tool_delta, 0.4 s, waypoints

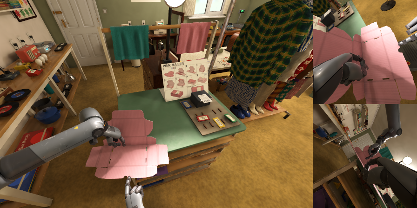R -88 665 124, 9 73 68, -47 -57 67, 0, tips 35 77 95, 30 110 121, 6 40 65, -13 38 60. L -238 583 302, -32 93 -18, -82 -37 -43, 0, tips 36 -78 94, 30 -110 121, 6 -40 65, -13 -38 60. Base. Head -6 43. Camera 1454, 0 68 73, 100 0 0

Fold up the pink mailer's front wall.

R500500500t500500500i500500500m500500500r500500500 L499483530500500500500t500500499i500500500m500500500r500500500 B500500500 E501500
